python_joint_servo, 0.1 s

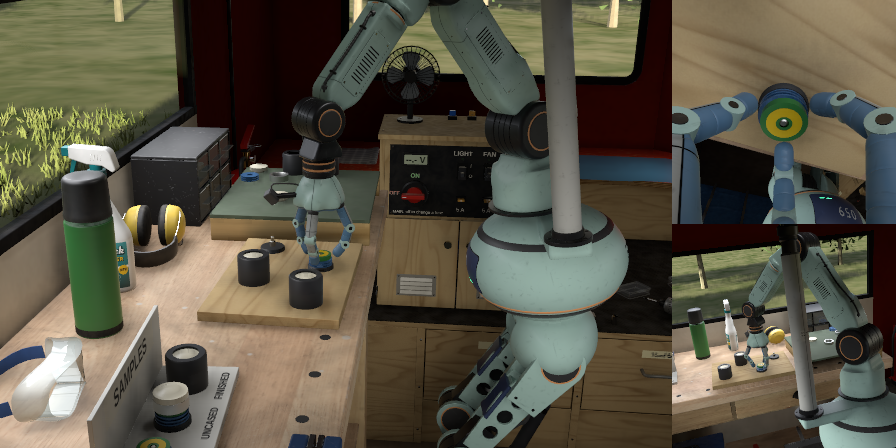R joints -36 24 108 -7 41 140, 366 273 55, 0 0 -100, -16 -99 0, 49, tips 0 -32 147, 28 16 146, -28 16 146. Torso joints 275. Base. Camera 184 1693 609, 10 -94 -33, -99 -11 0
arm.servo_j([-0.625, 0.421, 1.894, -0.125, 0.723, 2.448])
arm.gripper.move(0.049)
arm.move_thumb(0.000, -0.032, 0.147)
arm.move_index(0.028, 0.016, 0.146)
arm.move_middle(-0.028, 0.016, 0.146)
torso.move(0.275)
base.move(0.000, 0.000, 0.000)

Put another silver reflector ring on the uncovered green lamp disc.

arm.servo_j([-0.626, 0.410, 1.891, -0.123, 0.737, 2.446])
